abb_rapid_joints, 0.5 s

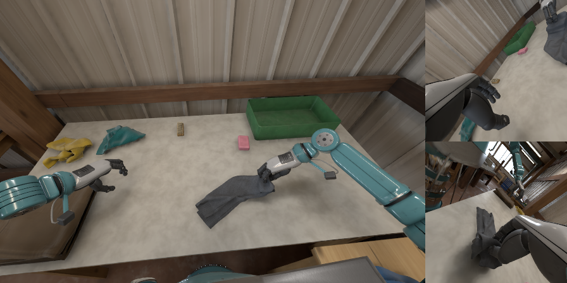R joints 19 48 -22 98 91 -75 -70, 389 -251 100, 1 14 -99, 7 99 14, 0, tips 16 42 122, 21 57 125, 3 56 124. L joints 68 77 -97 118 33 -16 41, 435 264 143, 21 -15 -97, -79 56 -26, 41, tips 15 -19 125, 21 -74 125, 4 -74 125. Torso joints 378. Base. Head -8 48. Camera 123 -11 633, 66 -9 -74, -14 -99 0
T_ROB_R: MoveAbsJ [18.7,48.2,-21.6,98.0,91.3,-75.3,-70.2], vmax, fine, tool0;
T_ROB_R: g_MoveTo 0.0;
T_ROB_R: Set_thumb [15.8,41.8,122.2];
T_ROB_R: Set_index [20.8,57.5,125.2];
T_ROB_R: Set_middle [3.2,55.7,124.3];
T_ROB_L: MoveAbsJ [68.1,76.7,-97.0,118.5,33.1,-16.4,40.6], vmax, fine, tool0;
T_ROB_L: g_MoveTo 40.6;
T_ROB_L: Set_thumb [15.0,-18.8,124.7];
T_ROB_L: Set_index [21.3,-74.4,125.2];
T_ROB_L: Set_middle [4.1,-74.2,125.3];
Set_torso [378.4];
Set_base [0.0,0.0,0.0];
Set_head [-8.0,48.0];

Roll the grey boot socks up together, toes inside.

T_ROB_R: MoveAbsJ [16.8,52.5,-14.1,100.4,102.4,-78.3,-71.1], vmax, fine, tool0;
T_ROB_R: Set_thumb [19.5,71.9,106.2];
T_ROB_R: Set_index [19.1,32.7,113.1];
T_ROB_R: Set_middle [4.4,45.2,119.0];
T_ROB_L: g_MoveTo 40.3;
T_ROB_L: Set_thumb [14.9,-18.8,124.7];
T_ROB_L: Set_index [21.5,-74.2,125.3];
Set_head [-8.1,48.0];
